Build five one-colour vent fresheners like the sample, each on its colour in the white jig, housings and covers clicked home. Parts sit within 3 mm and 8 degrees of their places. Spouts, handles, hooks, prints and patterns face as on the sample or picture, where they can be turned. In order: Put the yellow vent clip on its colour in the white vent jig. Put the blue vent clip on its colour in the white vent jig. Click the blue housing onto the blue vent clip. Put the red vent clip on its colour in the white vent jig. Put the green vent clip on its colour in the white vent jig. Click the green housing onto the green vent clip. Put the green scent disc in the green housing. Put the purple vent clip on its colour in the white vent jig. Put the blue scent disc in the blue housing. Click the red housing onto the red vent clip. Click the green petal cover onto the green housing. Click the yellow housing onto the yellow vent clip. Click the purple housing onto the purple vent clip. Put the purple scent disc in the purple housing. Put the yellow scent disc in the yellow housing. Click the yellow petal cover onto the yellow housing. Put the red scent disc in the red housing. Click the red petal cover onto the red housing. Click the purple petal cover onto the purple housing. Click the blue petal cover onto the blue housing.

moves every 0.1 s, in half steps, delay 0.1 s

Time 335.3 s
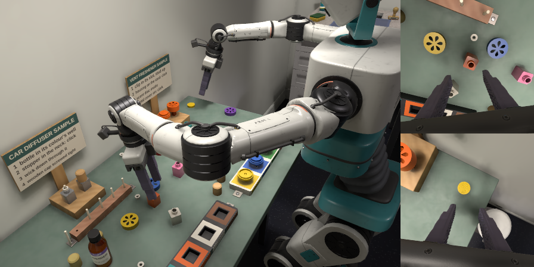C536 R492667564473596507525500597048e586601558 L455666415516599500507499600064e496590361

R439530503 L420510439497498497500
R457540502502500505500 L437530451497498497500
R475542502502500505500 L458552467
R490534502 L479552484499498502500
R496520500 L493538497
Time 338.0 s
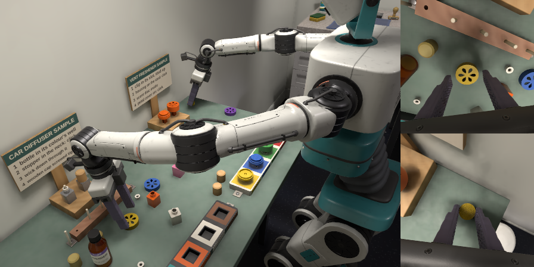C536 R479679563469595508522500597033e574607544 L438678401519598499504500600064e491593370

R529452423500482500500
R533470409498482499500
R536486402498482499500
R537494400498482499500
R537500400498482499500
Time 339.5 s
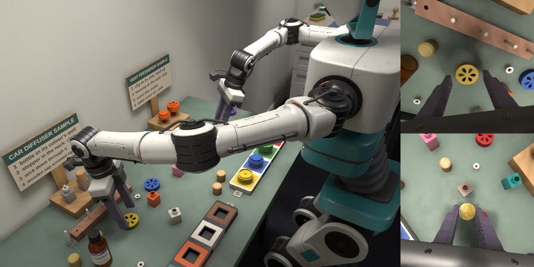C536 R507668488468594492474500597033e578601550 L438678401519598499504500600064e491593370

R536500402501482498500
R536500402499482497500
R536500402498482499500
R536500402499482502500
R536500402500482500500
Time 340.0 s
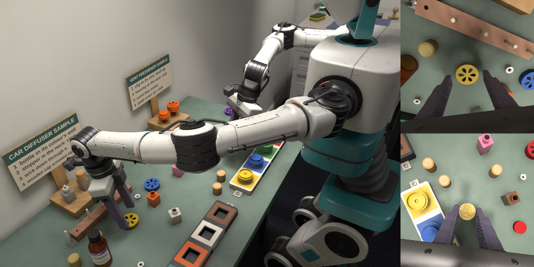C536 R516668462471595487458500591033e569601538 L438678401519598499504500600064e491593370

R534500408498482499500
R530502417498484499500
R520506441500490500500
R513508466500494500500
R507506485
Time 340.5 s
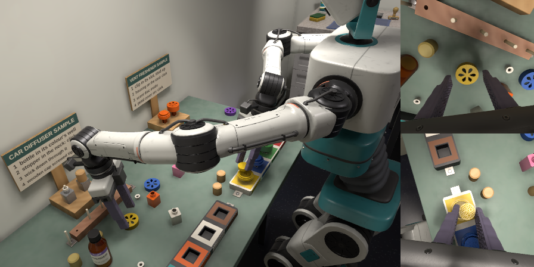C536 R525668439473595483445500584033e562602523 L438678401519598499504500600064e491593370

R502502496
hold
hold
R499504502 L502514501
R497510501 L504526502
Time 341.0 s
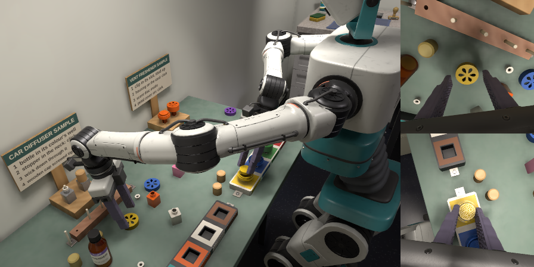C536 R525669437473595482444500583033e562602522 L438679402519598499504500600064e491594370

R498512499 L502526501
R500510500500500500511 L500520500500500500475
R500506500 L500512500
L500506500
R500500500500498500500
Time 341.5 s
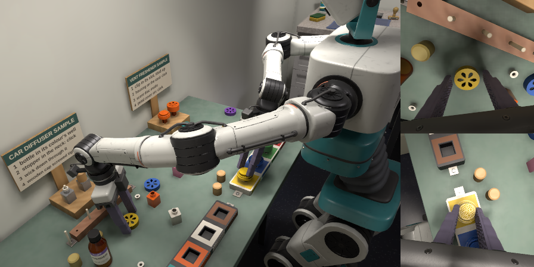C536 R525672437473595482444500583033e562604522 L439684402519598499504500600064e491596371

hold
hold
R501498498
hold
R500494500 L500494500
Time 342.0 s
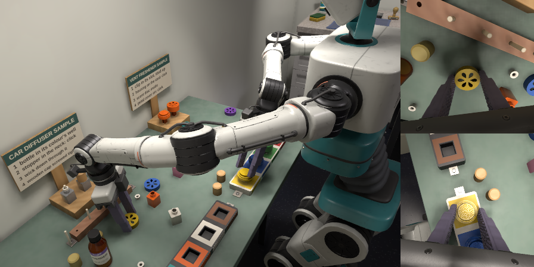C536 R525671437473595482444500583044e562603522 L439684402519598499504500600050e491596371

R500486500 L502480501
R498478504500502500500 L505460503
R495478520501508498500 L519438507501498498500
R488484541504516495500 L535426514501496498500
R482492558505520494500 L559432525498494499500
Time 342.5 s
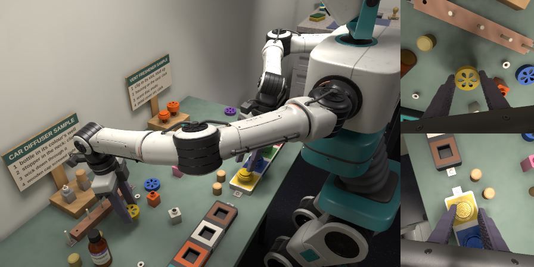C536 R524667440474595484447500585044e562601523 L441673403519598500503499600050e492593368

R478498571504524491504 L578450531
R477500578504526491500 L589470537501496498500e529496456
R477500578504526491500 L594486539501494498500e526498463
R476498577504526491500 L596496540
R476500577502526490500 L598500541502496496500
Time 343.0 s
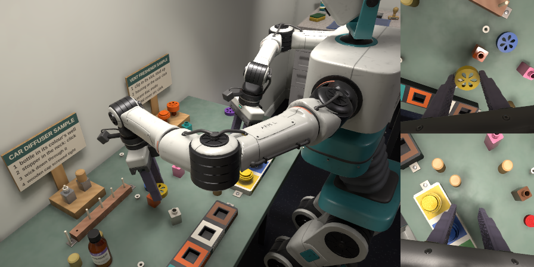C536 R519666459479597493468500595048e565600531 L464663412517598500498500600050e500590356

R476500577502526490500 L598502541502494496500
R477500578502526490500 L596502540
R477500578502526490500 L596502540501496498500
R477502578502526490500 L598502541501494498500
R478504576502526490500 L597500543502494496500
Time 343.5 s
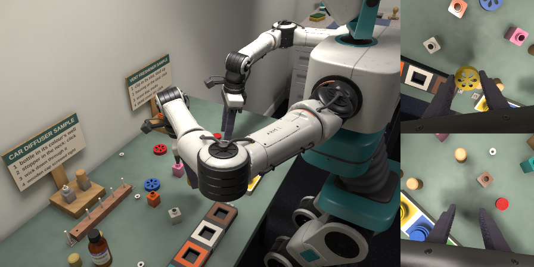C536 R512666481487599498492501600048e569599538 L490663422518598501494500600050e503592351

R476510575501526489500 L595500542502496496500e489490515
R478522571501526489500 L596502540501496498500e484482526
R481532566500526491500 L596504540501496498500
R486542549499522493500 L591510537501496498500
R491546529501518494500 L580516532500496496500
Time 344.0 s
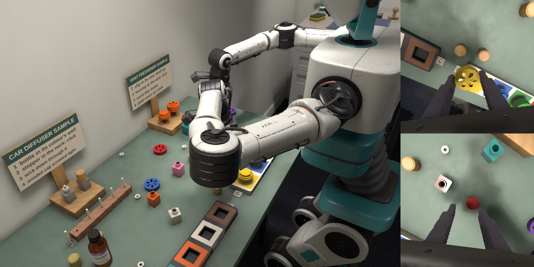C536 R507672500497600500517500599048e571601541 L516664433518598502490500599050e500589356

R495540511502512496500 L552522522
R497526503501506498500 L525524512501498498500
R500512500500502500500 L511516505
hold
hold
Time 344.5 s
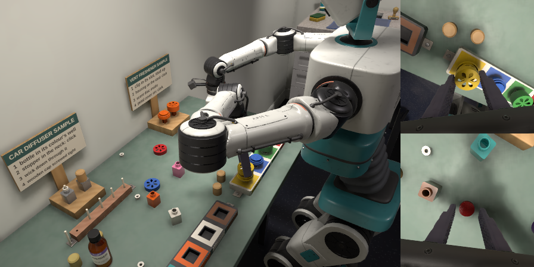C536 R506679502500600500524500597048e571605540 L526668437519598502488500599050e495588364

hold
R498508499 L499508502500496500500
R499518497 L499514502500494500500
R501520498 L499516502
R500514500500500500481 L500516500
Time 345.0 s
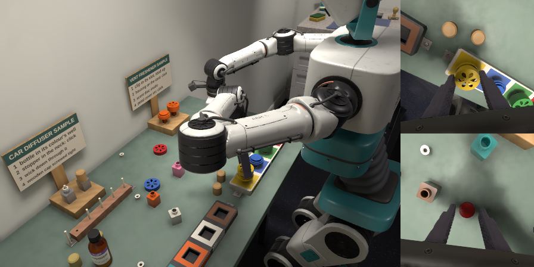C536 R506682502500600500524500597048e571606539 L525670437519598503485500599050e495588364

R500510500 L500518500
L500520500
L500520500
L500520500
L500514500
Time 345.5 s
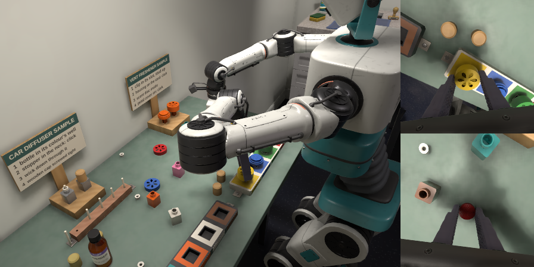C536 R506683502500600500524500597034e570607539 L526673437519598503485500599050e494589365

R499500502500500500494 L500506500500500500511
L500504500500498500500
R500496500
R500486500
R503474499 L500502500
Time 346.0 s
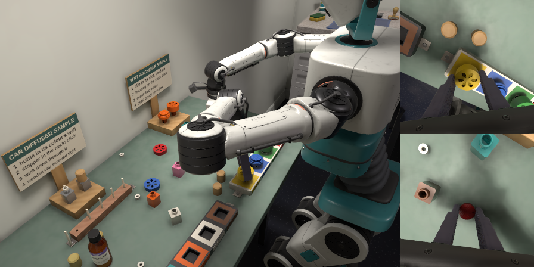C536 R506683502500600500524500597033e571607539 L526673437519598503485500599053e494590365

R513458495
R528448493
R547452489 L500496500
R562462485 L499494502
R572474482 L497480501
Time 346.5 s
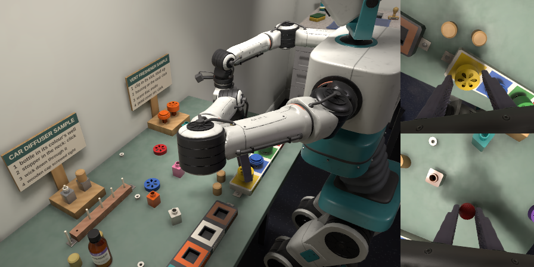C536 R514671500499600501524500597033e573602544 L525673437519598503484500599061e494590364

R576484482 L492468503
R579492481 L469470519499502502500e494482513
R579498481 L443482538500504504503e486474535
R578502483 L424492551499506506500e479482550
R579502481 L413498555499506506500e479488556
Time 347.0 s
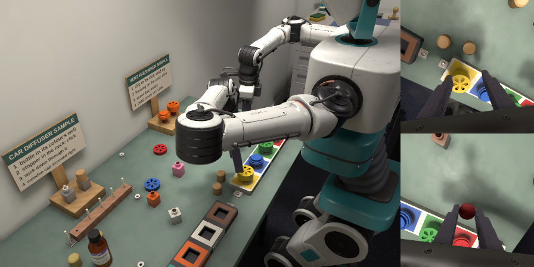C536 R535668495499600501524500597033e581600553 L517666443517599502486500599061e493586367

R577502481 L411500556499506506500e480488557
R575502481 L410502557499506506500
R567502484 L410502557501508507500
R557502487 L408500557500508509500
R537504491 L408500557500506509500
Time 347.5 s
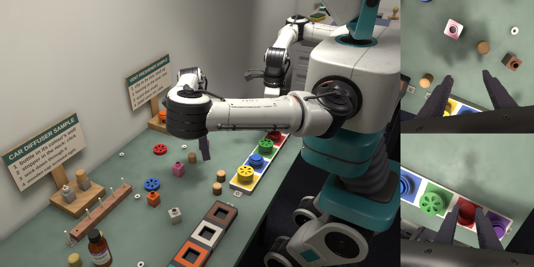C536 R554668490499600501524500597033e586600558 L492666459512599501493500600064e488584383

R520508496 L410500557500506509500e491496568
L410502557500506509500e493500567
R503502499 L408502557500506509500e496506571
L408508557501506507500e500512572
L411514556501506507500
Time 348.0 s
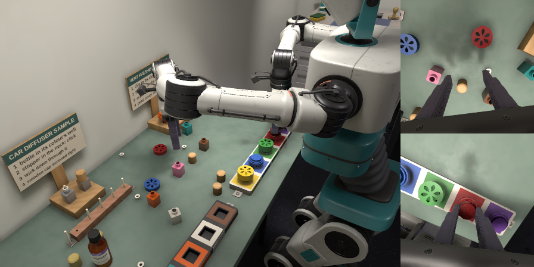C536 R558669489500600500524500597033e587601558 L468667474506600500499501600064e486584402

R498500499 L425534549500506509500
L441552537500506509500
L464550521501504507500
R500500500 L483540508502502505500
L496522500
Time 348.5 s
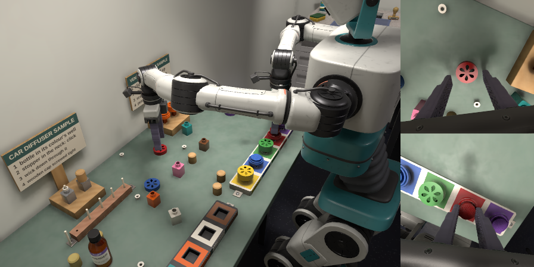C536 R558669489500600500524500597033e587601558 L453677484501600500504500600064e487592420

hold
hold
hold
R500506500 L498514499
R502512501 L498526499
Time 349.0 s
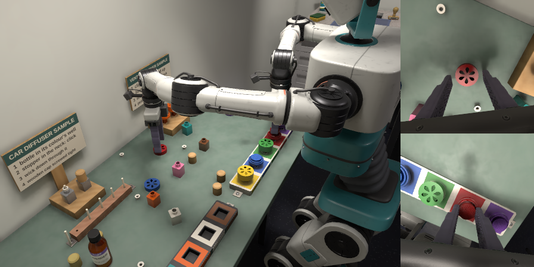C536 R558669489500600500524500597033e587601558 L452678484500600500504500600064e487593420

R502514501 L501528498
R500512500500500500511 L500520500500500500475
R500508500 L500514500
hold
hold
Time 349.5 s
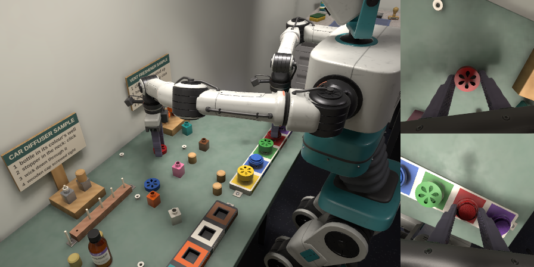C536 R558672489500600500524500597044e587603558 L452684484500600500504500600050e487597421

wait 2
R500498500
R500496500
R499494502 L500494500
R495482506500498500500 L503478499500502500500
R489472515500494500500 L509458500500504500500
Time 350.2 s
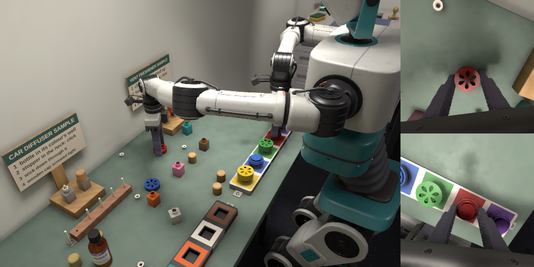C536 R558671489500600500524500597044e588602558 L452683484500600500504500600050e487596421

R474474543500490500500 L534440502500506500500
R456484572500486500520 L562434504500508500500
R446492588500484500500 L588448505500508500500
R443498590500484500500 L601468505499508497500e502462477
R443500590500484500500 L608486505499508497500
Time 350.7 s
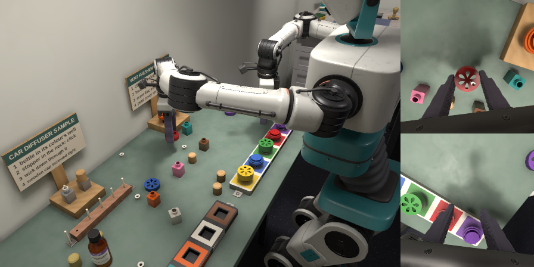C536 R546666508500600500511500599064e596599565 L470668485499600500511500599050e486585413

R443500590500482500500 L611496507499510497500
R442500592502482501500 L611500507499510497500
R442500592502482501500 L609500506501508498500
R441506590502482501500 L612500505501508498500
R443514586502482501500 L612500505498510499500e510482531
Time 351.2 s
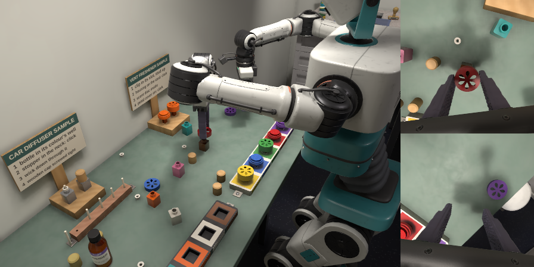C536 R531667533501600499495501600064e598599566 L500668486499600501519500598050e487581415

R452534575501484503500 L609502506498510499500
R462550559501486503500 L609502506499508497500
R476550533502488501500 L609500506501508498500
R490540513502492501500 L609500506501510498500
R499524502 L611500507501510498500
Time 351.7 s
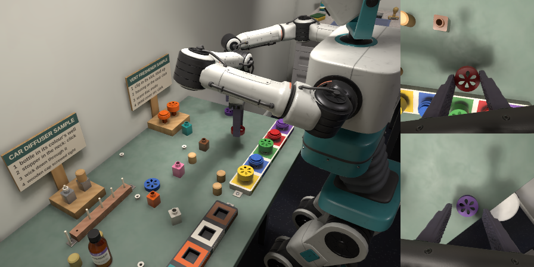C536 R522676546501600499484501599064e595603564 L527668488499600500527500596050e491578424

L609500506501508498500e534490569
L603500506500508500500
L595500504499508497500
L569504503499506497500
L540508503
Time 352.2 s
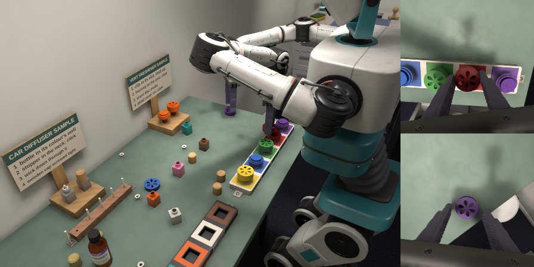C536 R523678546500600500483500599064e595604564 L555668489500600500534500594050e500576442

L517506501
hold
hold
hold
R498512499 L499508502500498500500
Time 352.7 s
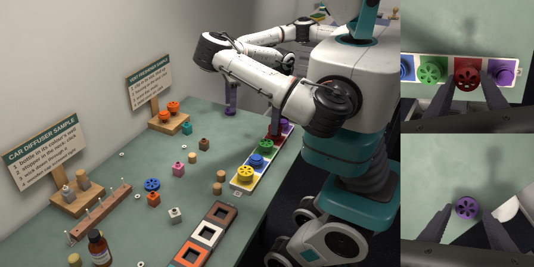C536 R523678546500600500483500599064e595604564 L558669489500600500535500594050e502577446

R497524497 L499516502500494500500
R497528497500498500500 L499518502
R498522499500498500475 L500516500
R500514500500500500500 L500518500
L500520500
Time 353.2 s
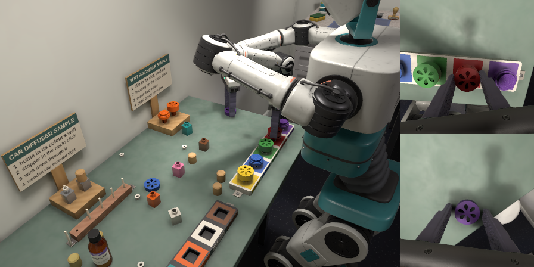C536 R522684546500600500482500598064e595607563 L558673489500600500532500595050e502579447

R500502500500502500500 L500520500
L500520500
L500514500500500500500
L501506498500500500511
R499500502 L500504500
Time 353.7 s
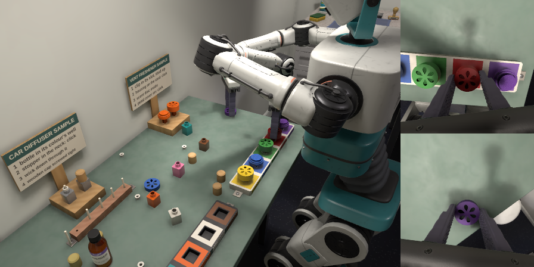C536 R522684546500600500483500599049e595607563 L558673489500600500532500595050e502579447

L500504500500498500500
hold
hold
R500498500 L498498499
L498496499
L500496500
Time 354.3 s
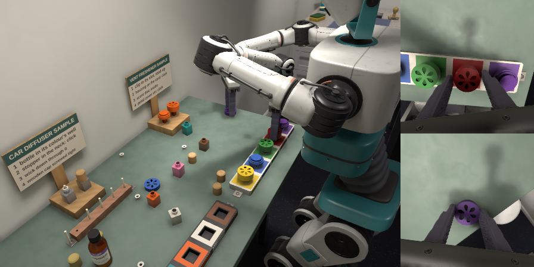C536 R522684546500600500483500599049e595607563 L558674489500600500532500595061e502579447

L500494500
L500480500
L495466497
L471468487500502500500
L441478471500502500503e467482438
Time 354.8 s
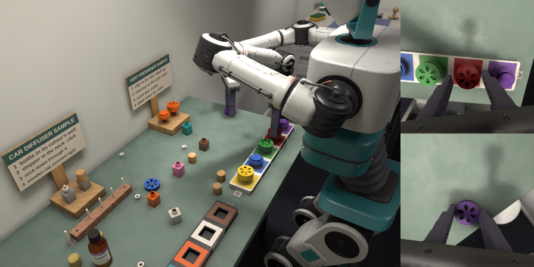C536 R522684546500600500483500599049e595607563 L558669489500600500532500595061e502577446

R500490500 L419490461501504498500e457490416
R503478499 L408498456
R507464494e504472506 L403500453497502501500
R515454487e509472509 L403500453497504501500
R528450478e516474512 L405500454
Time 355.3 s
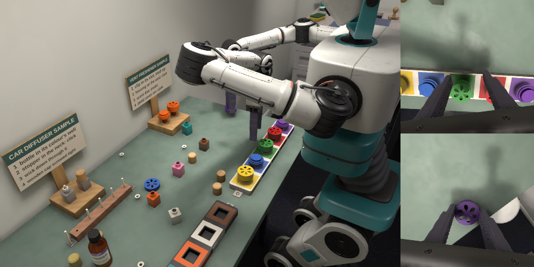C536 R523679545500600500483500599049e595604564 L536666479500600500534500594064e491575423

R539456467e522478515 L403502453499504502500
R547466460e528488515 L403500453
R552476458e526490514 L403500453499502502500
R556486455500498500500e525492512 L402500455499504502500e500512419
R557496453 L404502451e504512429
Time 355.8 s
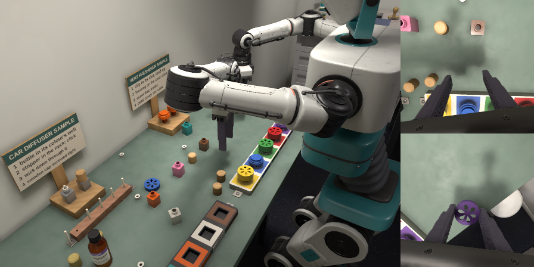C536 R533668537499600500483500599049e602599568 L509666467500600500537499593064e487579397

R554496454 L402498455499504502500e507508437
R557502453499500497500 L405502454e508514449
R555500453 L405500454499504502500e509510456
R555500453 L405500454
R557502453 L403500453499504502500
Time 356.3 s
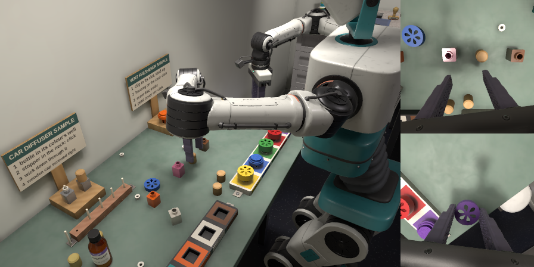C536 R550668522499600501482499598049e608599570 L480666452501600500541500591064e489583379

R556502455 L403500453
R554500454 L402504455499504502500
R551500455 L407510457
R546500462 L428532465499502502500
R538502471498498499500 L451552477499502502500
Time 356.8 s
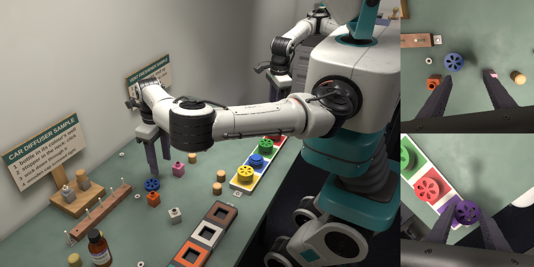C536 R563668511499600501482499598049e609600571 L457667441501600500543500590064e490586376

R522506481 L474554490e495512511
R511508490 L492540498501502503500
L500520500
L503508499
L500500500500500500500
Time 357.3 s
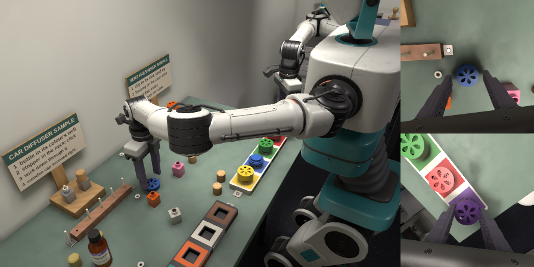C536 R569669506500600500481500598049e609601570 L450678438500600500544500590064e489589377

L499500502
hold
R500502500 L502502501
R500508500500502500500 L500512500
R500516500501504498500 L500524500500498500500
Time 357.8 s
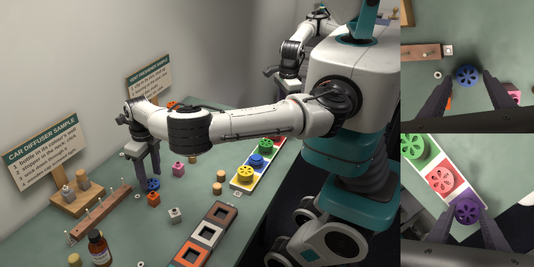C536 R569669507500600500481500598049e609601570 L450679438500600500544500590064e489590377

R500518500501504498500 L500526500
R500516500500502500500 L501522498500500500475
R500516500 L500512500
R500518500
R500522500 L500502500
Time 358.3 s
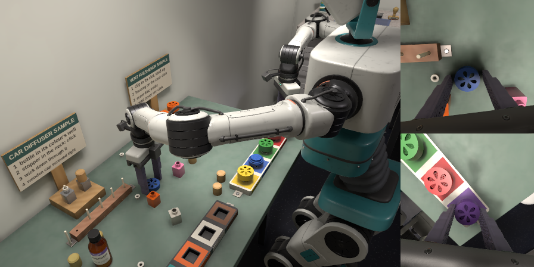C536 R569673507500600500484500599049e609603570 L450684438500600500544500590060e488592378

R500524500
R500516500
R500508500500500500511
L500500500
R500506500500498500500 L500496500
